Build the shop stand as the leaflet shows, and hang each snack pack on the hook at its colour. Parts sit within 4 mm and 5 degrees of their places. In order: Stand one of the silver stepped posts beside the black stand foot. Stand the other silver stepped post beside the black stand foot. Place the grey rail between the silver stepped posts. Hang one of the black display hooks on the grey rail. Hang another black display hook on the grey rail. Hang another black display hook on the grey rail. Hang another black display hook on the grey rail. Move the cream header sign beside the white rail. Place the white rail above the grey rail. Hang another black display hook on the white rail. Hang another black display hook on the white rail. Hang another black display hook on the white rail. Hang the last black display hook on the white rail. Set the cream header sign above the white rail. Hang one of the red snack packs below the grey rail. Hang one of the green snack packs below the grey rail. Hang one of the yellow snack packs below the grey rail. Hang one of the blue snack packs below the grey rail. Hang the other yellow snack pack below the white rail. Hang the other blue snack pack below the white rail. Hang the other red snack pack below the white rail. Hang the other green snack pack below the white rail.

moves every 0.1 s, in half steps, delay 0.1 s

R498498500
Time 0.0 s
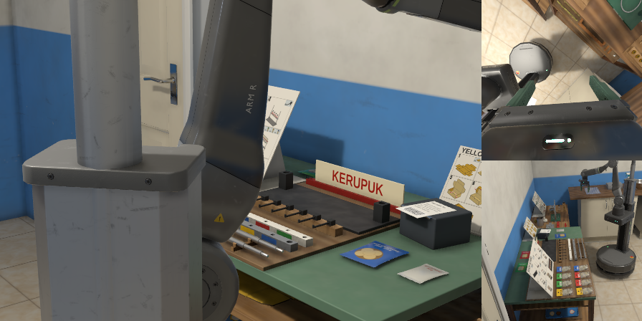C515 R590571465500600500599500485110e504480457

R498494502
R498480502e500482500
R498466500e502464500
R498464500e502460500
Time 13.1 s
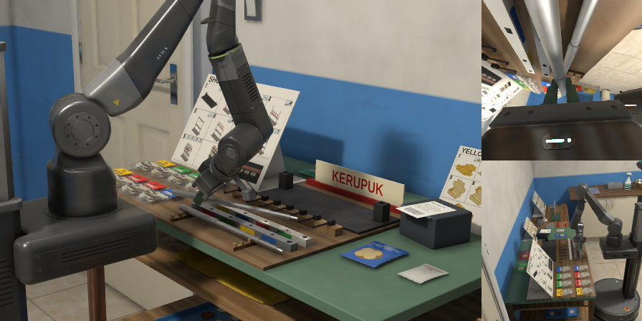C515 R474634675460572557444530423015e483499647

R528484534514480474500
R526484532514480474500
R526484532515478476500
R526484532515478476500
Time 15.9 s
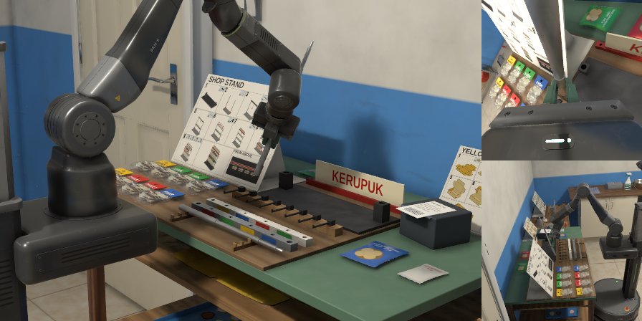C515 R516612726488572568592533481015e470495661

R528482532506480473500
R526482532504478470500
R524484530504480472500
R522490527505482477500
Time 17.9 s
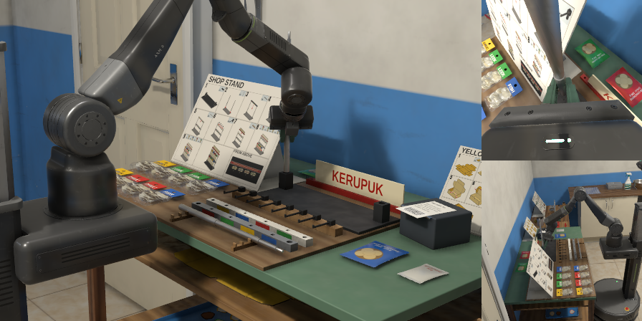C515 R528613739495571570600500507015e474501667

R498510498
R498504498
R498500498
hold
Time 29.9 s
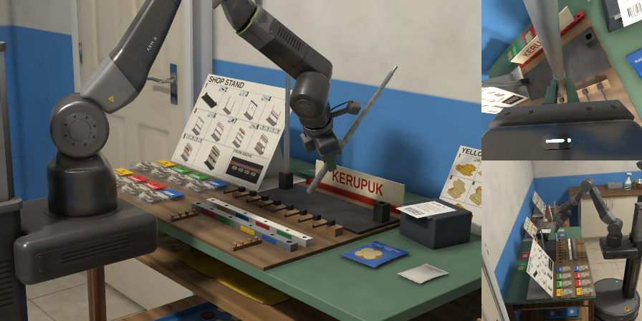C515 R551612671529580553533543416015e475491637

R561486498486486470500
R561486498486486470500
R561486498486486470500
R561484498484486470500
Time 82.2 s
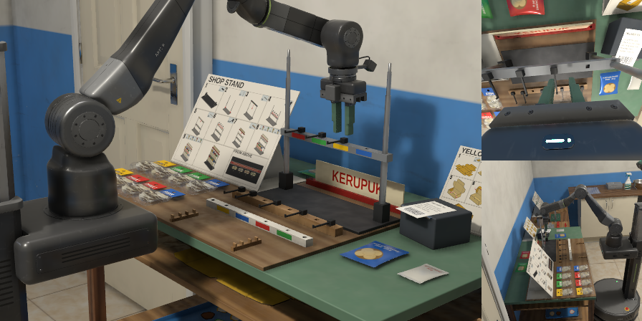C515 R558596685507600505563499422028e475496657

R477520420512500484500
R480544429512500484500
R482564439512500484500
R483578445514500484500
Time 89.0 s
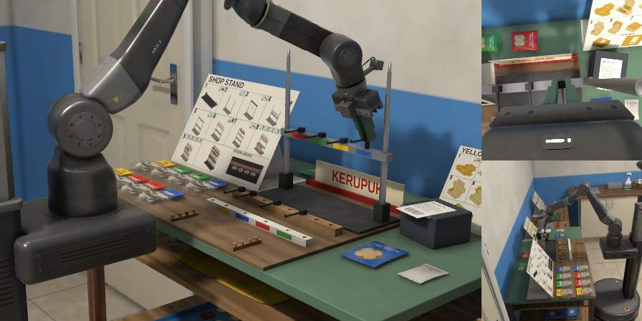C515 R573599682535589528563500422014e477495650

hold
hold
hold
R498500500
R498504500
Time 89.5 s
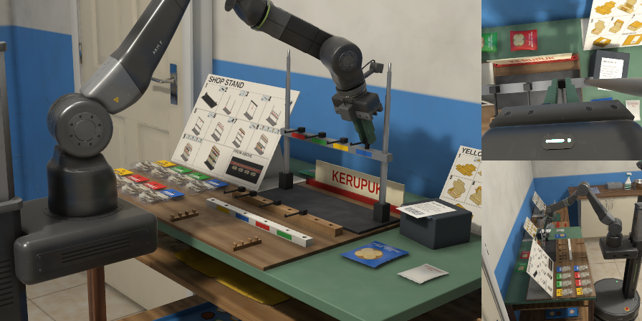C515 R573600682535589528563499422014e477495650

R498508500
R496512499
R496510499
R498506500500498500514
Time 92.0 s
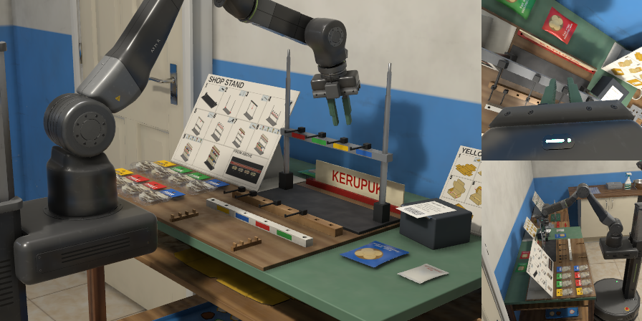C515 R561595705522596518594484469022e471495661

R514524516488468500500
R512524516488468502500
R512522516487468504500
R512522516489468505500
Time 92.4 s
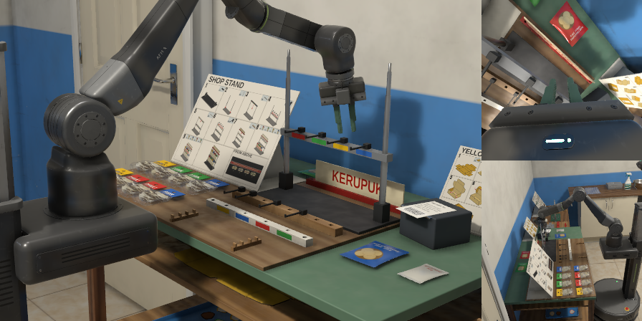C515 R564600708516598514599484495022e477502666

R514524516490468503500
R514524516490466503500
R514524518491466505500
R514522516491468505500
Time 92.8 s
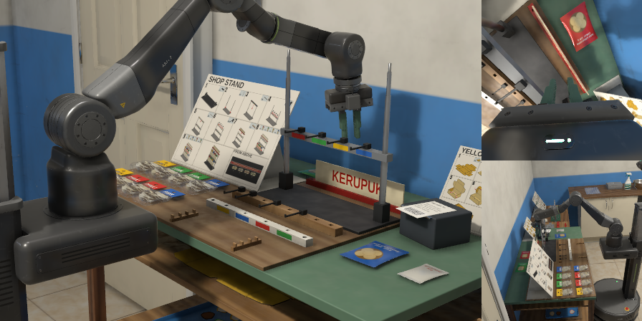C515 R568607713510599508596489524022e484513672

R512522516491468505500
R512522516491466505500
R514524516493466505500
R514526516493468505500
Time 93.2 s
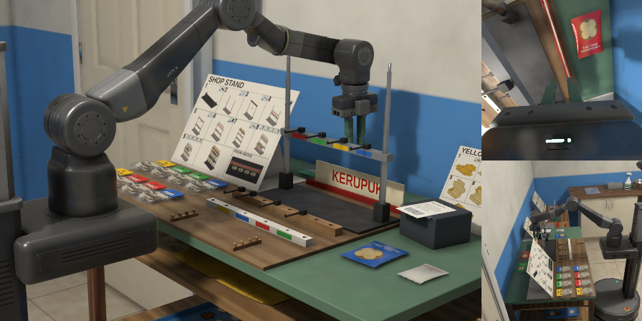C515 R571612716504600504587495549022e489524677

R510532514493474505500
R507540511495480503500
R503544505498486502500
R502544502
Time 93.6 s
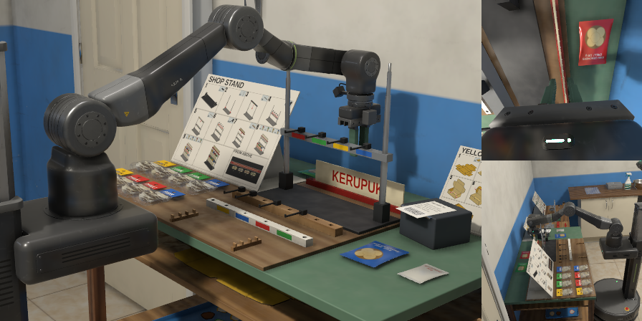C515 R573621719500600500578500563022e493534681

R500532500500498500500
R498518500
hold
hold
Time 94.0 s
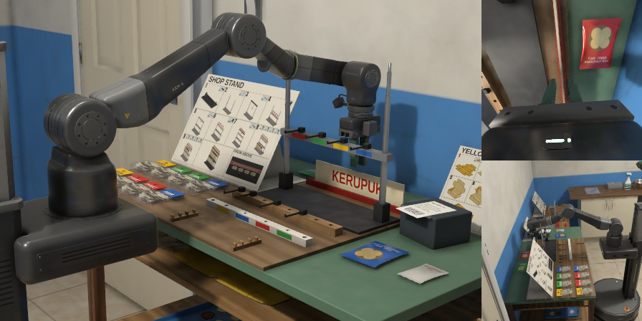C515 R574626719500600500577500563022e494537681

hold
R498500500
hold
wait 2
R498504498
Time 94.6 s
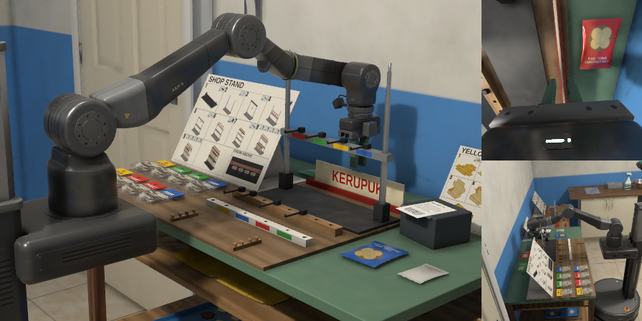C515 R574626719500600500577500563022e494537681

R498512498
R498524500
R498536500
R498546500
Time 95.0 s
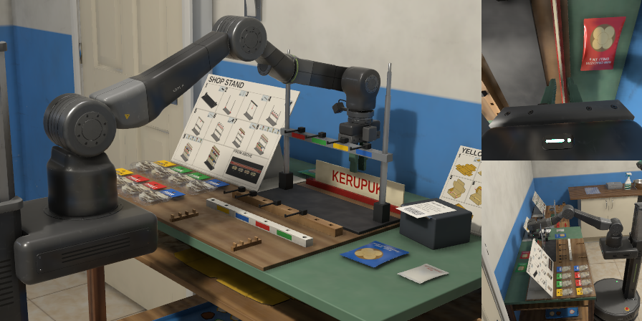C515 R574631719500600500578500563022e495540682

R498548500
R498544500
R498536500
R498524498
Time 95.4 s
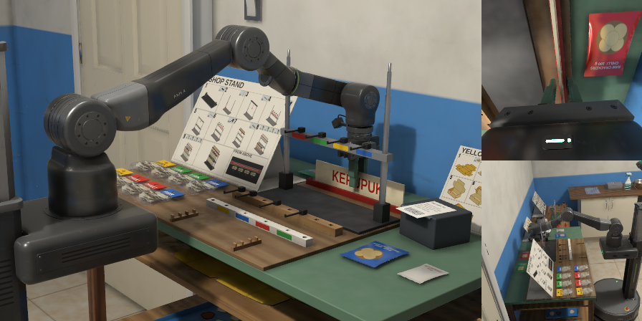C515 R574641719500600500578500563022e496546683

R498512498
hold
R498500500
R498498500500500500493
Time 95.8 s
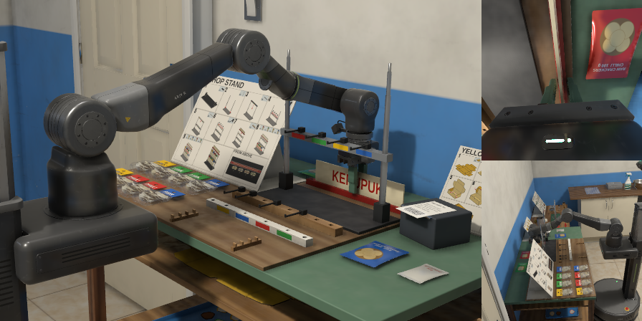C515 R574643719500600500578500563022e497546683

hold
hold
hold
R498498500500500500493
R498498500500500500494
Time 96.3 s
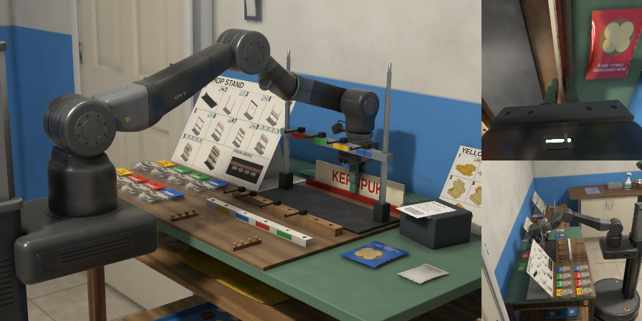C515 R574643719500600500578500563015e497547683

R498498500500500500496
R498498498500500500497
hold
R498498498500500500497
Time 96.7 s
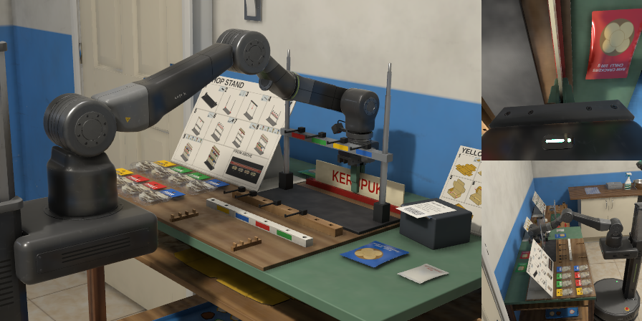C515 R574643719500600500577500563004e497547683

hold
hold
R498498500500500500504
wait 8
R498490500
R498480498
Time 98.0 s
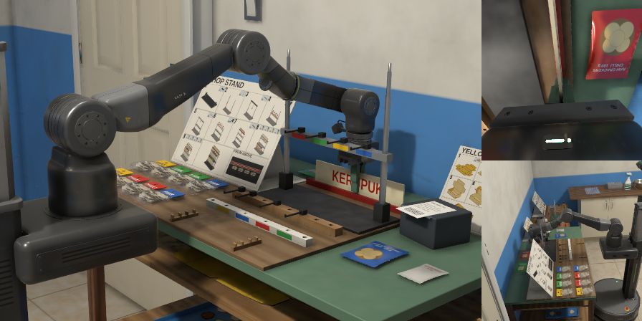C515 R574643719500600500577500563004e497547683

R499460496
R499442492500498500500
R498422486500496500500
R497410479500494500500
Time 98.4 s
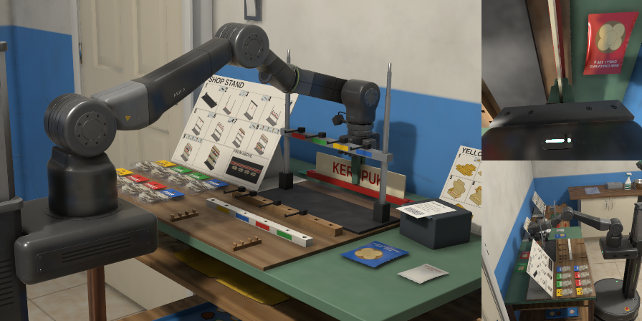C515 R574633718500600500577500564004e495539681

R495400475500492500500
R496398473500492500500
R496398471500492500500
R496398471500492500500
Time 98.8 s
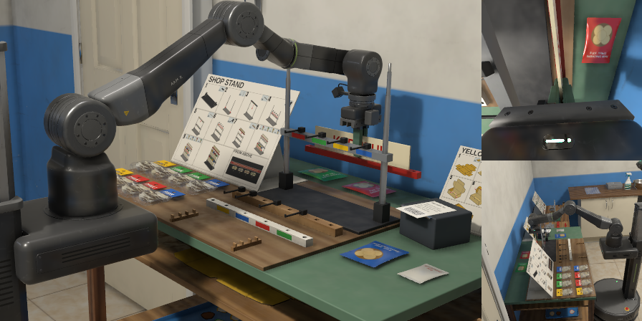C515 R573615714500600500573500568004e492529677

R496400473500492500500
R494404473500490500500
R485422474500484500500
R475446476500478500500
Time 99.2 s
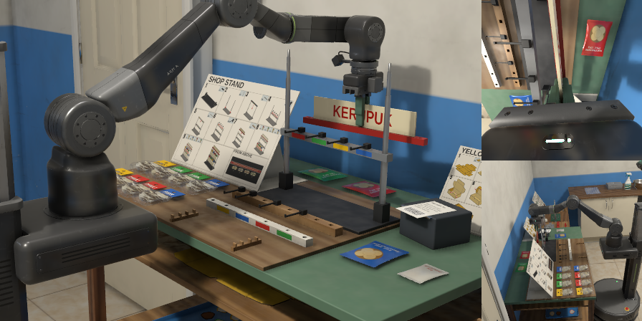C515 R572591707500600500568499574004e487515670

R464472481498474500500
R456488484498470500500
R445496490500472500500
R434496497500480500500
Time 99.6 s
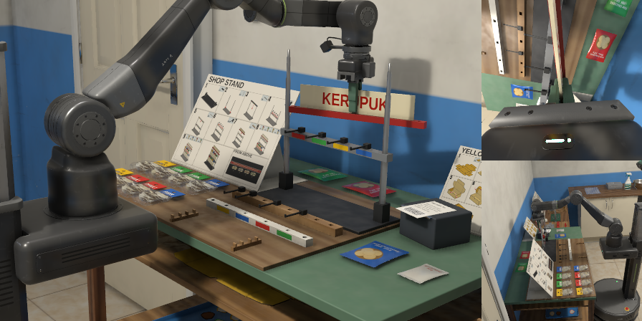C515 R566586703501600500553500585004e482508668

R421496501500488500500
R413498502
R413498488
R416500468
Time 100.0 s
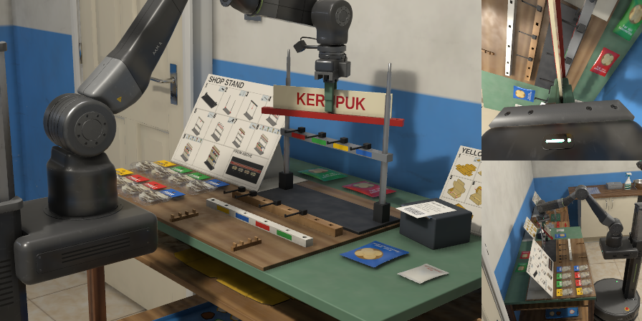C515 R549586703501600500544500590004e470496665

R420506451500502502500
R425514441500504502500
R434532440500510500500
R438548441500516500500
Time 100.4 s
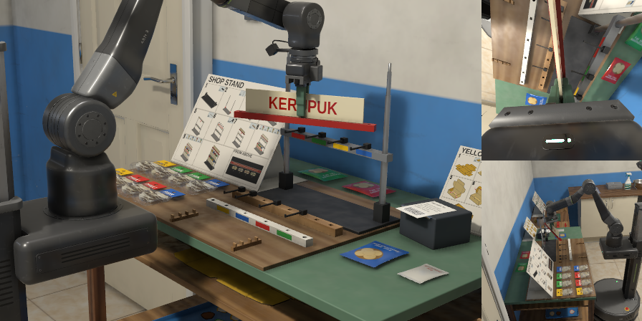C515 R530589692500600500546500589004e456485656

R441558441500518500500
R441564441500518500500
R441566443500520502500
R443566444500520502500
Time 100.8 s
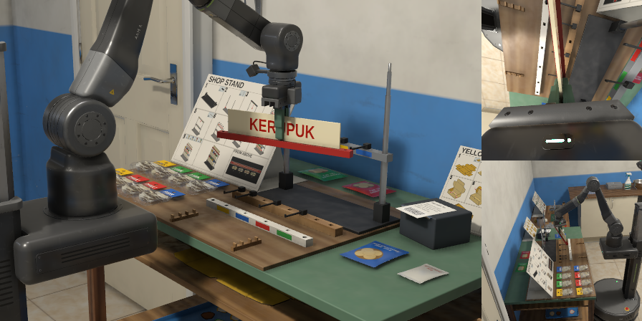C515 R517602679500600500558499581004e454482652

R443566442500520500500
R441566441498520500500
R441566443498520500500
R445564446500518500500
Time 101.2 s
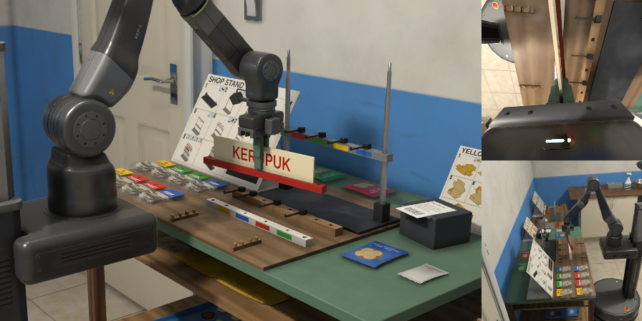C515 R507616668500600500569500573004e455482652

R456560456500516500500
R468556467500512500500
R480550481500506500500
R491542493
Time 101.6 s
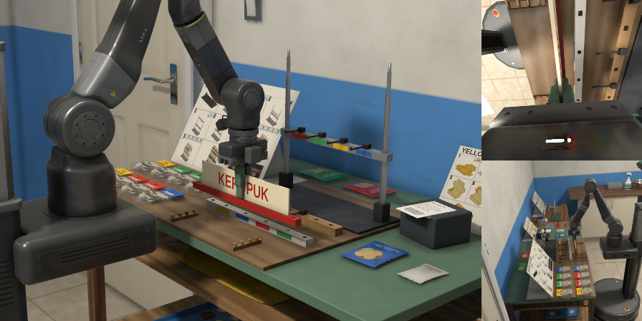C515 R497630659500600500577500564004e461486654

R498528498
R498516500
R498506500
hold
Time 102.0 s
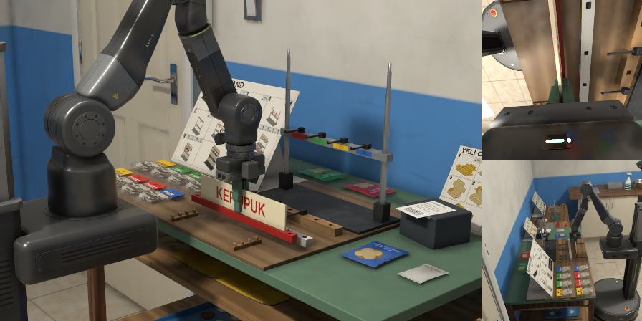C515 R496637658500600500577500563004e466491657

hold
hold
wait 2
R498508498
R498518498
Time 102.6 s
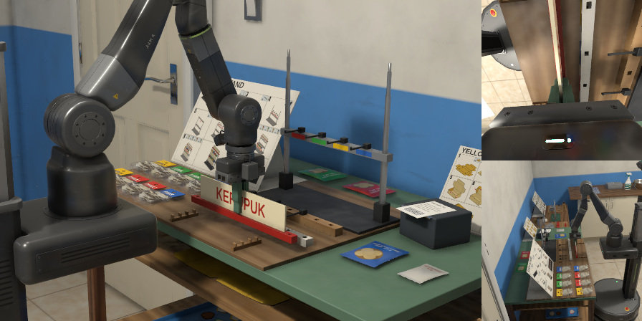C515 R496637658500600500577500563004e466491658

R498524500
R498524500
R498518500
R498510500500500500518
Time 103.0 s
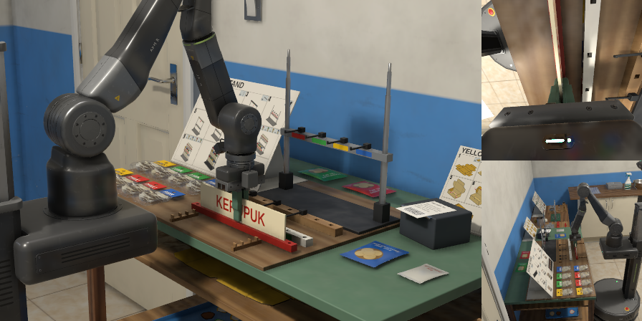C515 R496643658500600500577500563004e471495661

R498504500
hold
hold
hold
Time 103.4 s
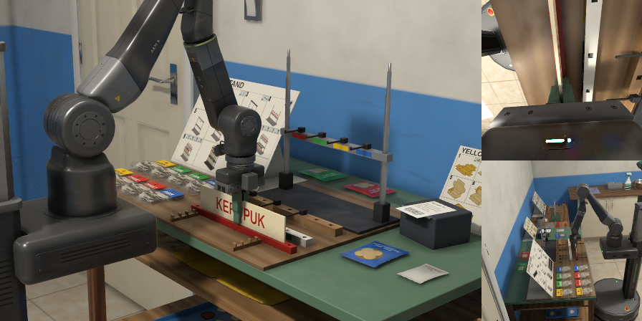C515 R496643658500600500577500563021e472496661

hold
hold
hold
R498488498
R498476498
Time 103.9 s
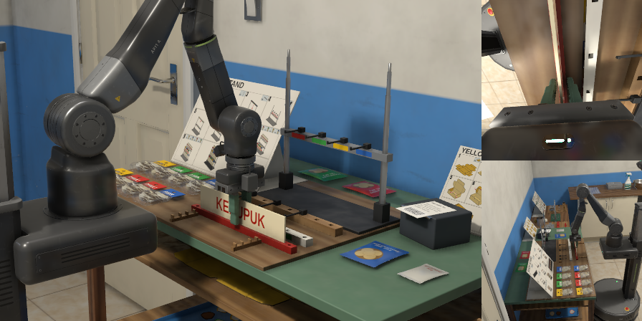C515 R496643658500600500577500563022e471495661

R498458500
R498444500500500500512
R502432502
R503428505
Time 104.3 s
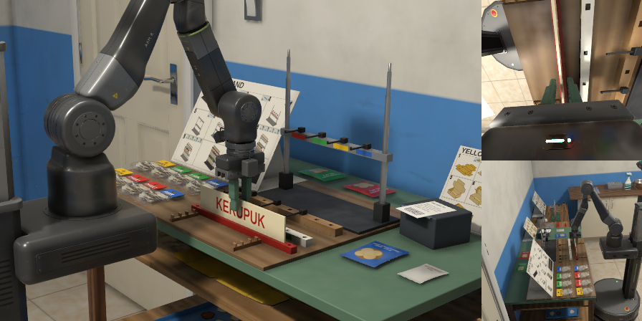C515 R496633658500600500577500563022e465489657

R510426514
R517432521
R522464527
R526502530
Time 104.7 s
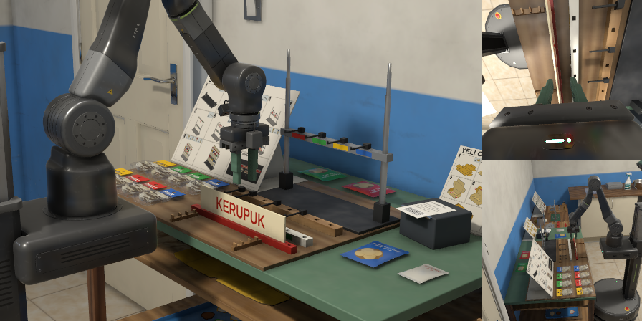C515 R499618661500600500577500563034e453481650

R524548528
R521578523
R514580518
R510566514
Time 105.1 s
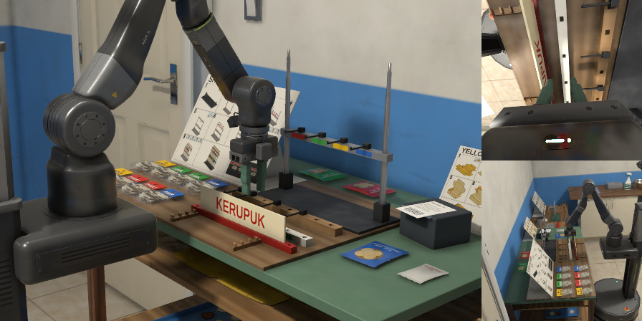C515 R505630667499600500577501563034e462488657

R503544505
R500522500
R498508498500500498500
hold
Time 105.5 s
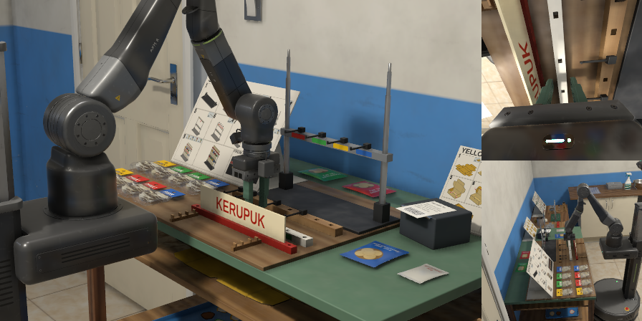C515 R506639668500600500577500563034e469495663

hold
R498498500
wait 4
R498506500
R498518500
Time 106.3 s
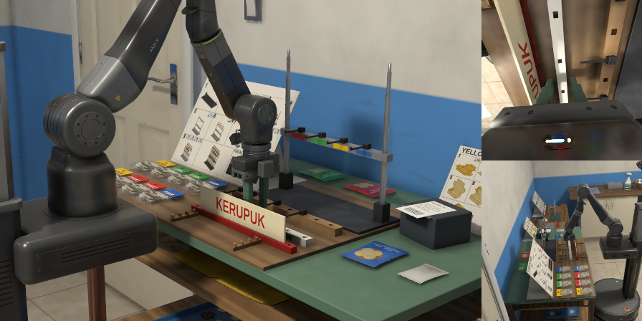C515 R506639669500600500577500563034e469495663

R498530498
R498538498
R498530500
R498518500
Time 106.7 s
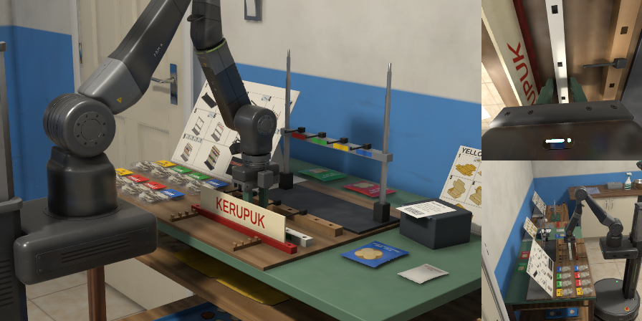C515 R506647669500600500577500563034e474501666

hold
hold
R500500500500500500466
hold
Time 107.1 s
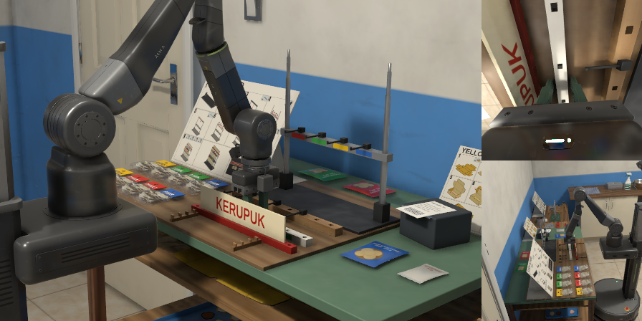C515 R506647669500600500577500563034e475501667

hold
hold
hold
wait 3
R498490498
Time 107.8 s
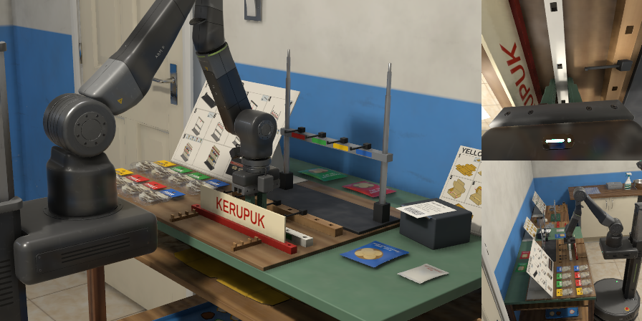C515 R506648669500600500577500563021e475502667

R498480500
R502462502
R507446505
R517430510
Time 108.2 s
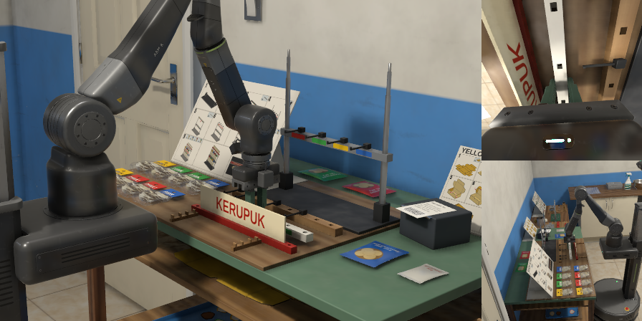C515 R506643669500600500577500563021e472498665

R524418517502500498500
R531410522
R537406527
R539406528
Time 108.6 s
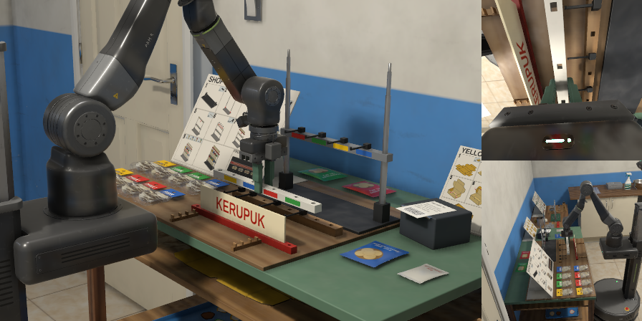C515 R512624673501600501577499563021e461487657

R537406527500500498500
R537406527
R537406527
R537406527502500498500
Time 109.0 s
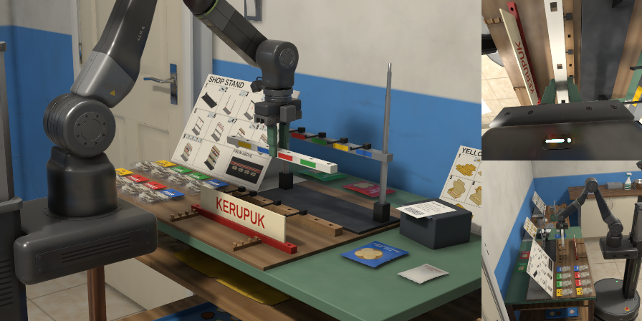C515 R521603680502600501577498563021e455483652

R537406525
R537406525
R537406527
R537406527
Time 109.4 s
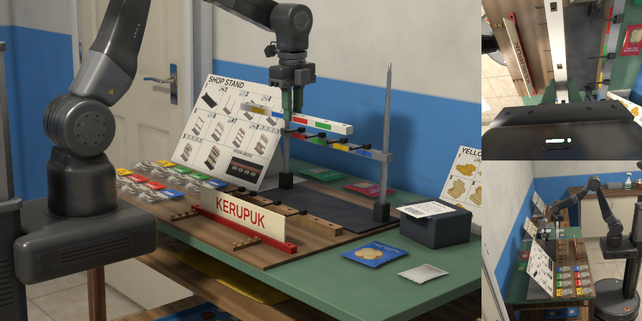C515 R528585685503600502577497563021e453481651

R537406525502500498500
R537408525
R537408527
R540414530500500498500
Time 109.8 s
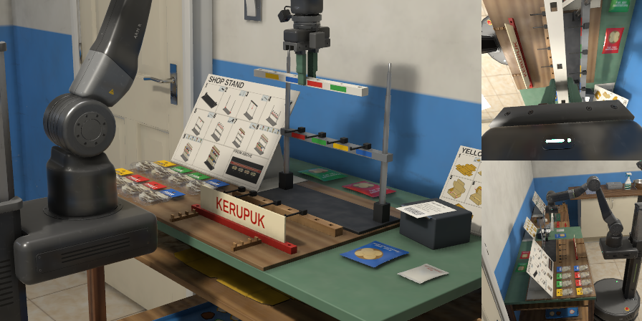C515 R538562692503600503577496563021e455483652

R544424532
R550446535502500498500
R551470537
R542492530503500496500
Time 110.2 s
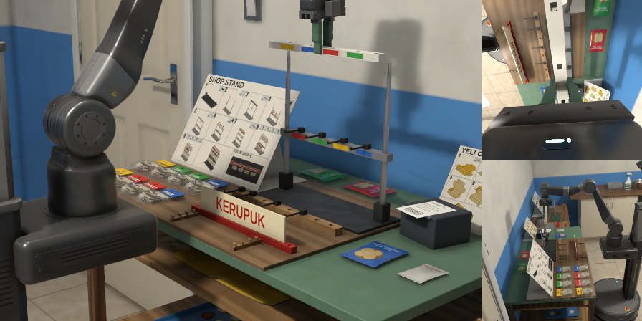C515 R548547699504600503577495563021e464490659

R530504520505500495500
R513506510505500495500
R502506502
hold
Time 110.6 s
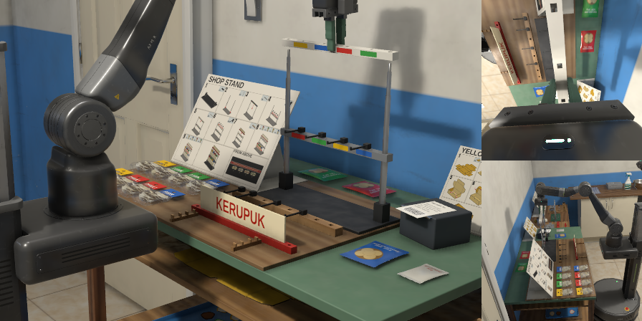C515 R554548703507600505577491563021e466492660

hold
hold
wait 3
R498502498
R498506498
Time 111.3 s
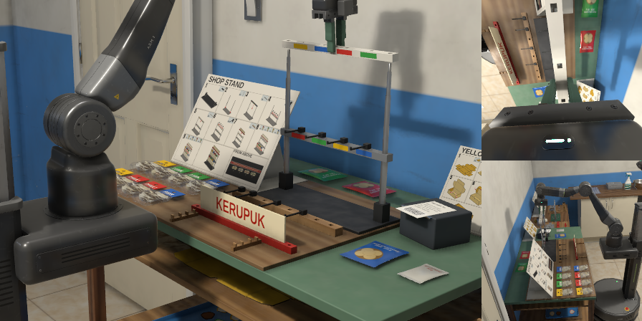C515 R554549703507600506577491563021e466492660

R496510497
R496514497
R496514497500500498500
R496514497
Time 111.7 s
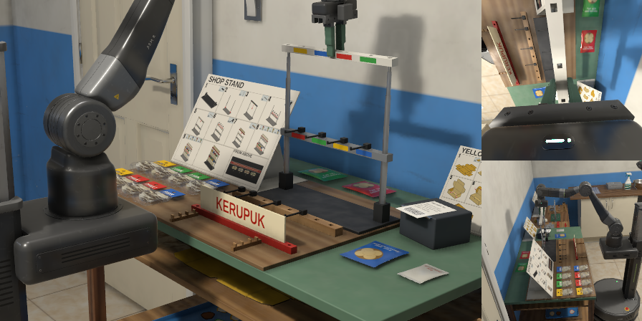C515 R554552703507600506577491563021e466492660

R494510497
R496508497
R498506498
R498506500502500498500
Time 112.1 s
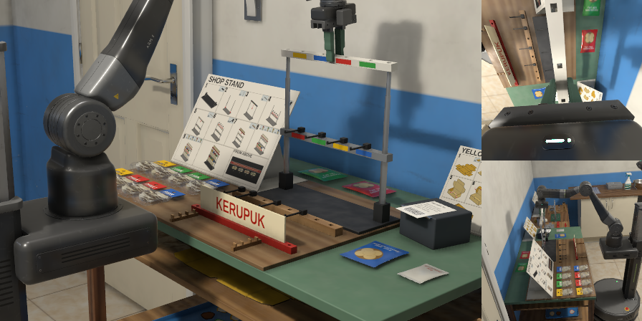C515 R554555703508600506577490563021e466491660

R498504500503500496500
R496506497503500496500
R498508498
R498504500500500500500
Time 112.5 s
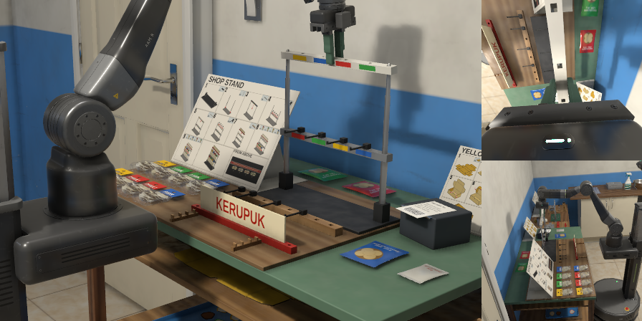C515 R554556703510599507577488563021e464490659

R498502500498500502500
R498502500497500504500
hold
hold
